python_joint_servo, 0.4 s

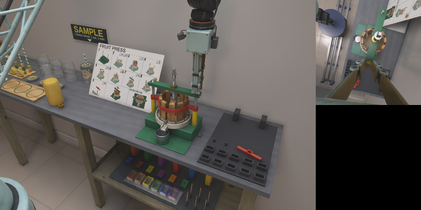R joints 22 35 95 0 49 -120, 770 -301 247, 1 0 -100, 99 13 1, 29. Torso joints 152. Camera -55 -586 737, 72 41 -56, 48 -88 -2
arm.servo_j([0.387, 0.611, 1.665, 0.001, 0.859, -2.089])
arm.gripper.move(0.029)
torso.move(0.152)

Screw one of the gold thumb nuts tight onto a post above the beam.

arm.servo_j([0.385, 0.613, 1.666, -0.004, 0.856, -1.642])
arm.gripper.move(0.025)
